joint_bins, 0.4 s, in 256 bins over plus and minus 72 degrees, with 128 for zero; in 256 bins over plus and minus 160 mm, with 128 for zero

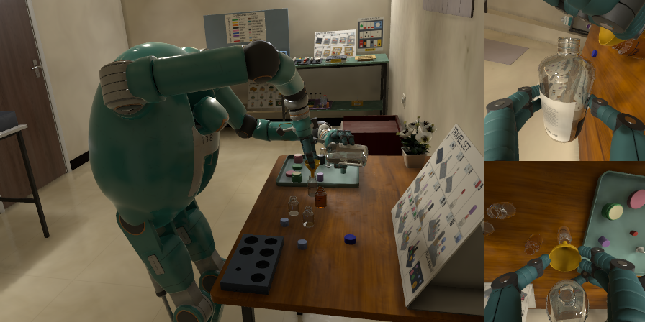R joints 111 11 -98 84 89 -62 -5, 409 149 122, 19 7 -98, -22 98 3, 41, tips 0 -29 145, 12 28 147, -12 30 147. L joints 21 34 -5 86 120 -56 -76, 512 176 138, 44 -90 -4, -16 -3 -99, 58, tips 0 39 145, 12 -37 147, -12 -37 147. Torso joints 472. Base. Camera 627 -1092 587, -32 88 -34, 95 31 -8

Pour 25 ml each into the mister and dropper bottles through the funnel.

128 128 128 128 128 128 128 52 128 128 128 128 128 128 128 128 128 127 127 128 129 128 128 127 89 128 128 128 128 128 128 128 128 128 128 128 128 128
